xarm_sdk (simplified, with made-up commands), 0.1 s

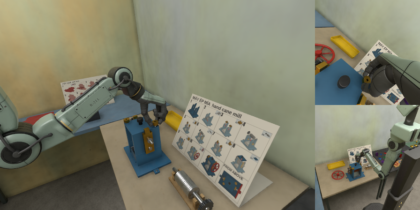R 567 49 211, 0 0 -100, 100 -1 0, 19, tips 20 37 149, 31 74 150, 8 77 149, -13 49 75. Base. Camera 261 -510 553, 47 79 -38, 83 -54 -10
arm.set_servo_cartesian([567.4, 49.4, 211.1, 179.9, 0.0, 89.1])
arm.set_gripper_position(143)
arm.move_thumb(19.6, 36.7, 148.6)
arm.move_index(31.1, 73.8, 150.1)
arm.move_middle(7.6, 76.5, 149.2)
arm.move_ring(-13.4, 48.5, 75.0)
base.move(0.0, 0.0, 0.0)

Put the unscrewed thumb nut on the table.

arm.set_servo_cartesian([567.4, 49.4, 211.0, 179.9, 0.0, 95.1])
arm.set_gripper_position(31)
arm.move_thumb(21.3, 53.5, 143.9)
arm.move_index(29.8, 63.8, 147.1)
arm.move_middle(7.4, 70.2, 146.7)
arm.move_ring(-13.3, 48.5, 72.0)
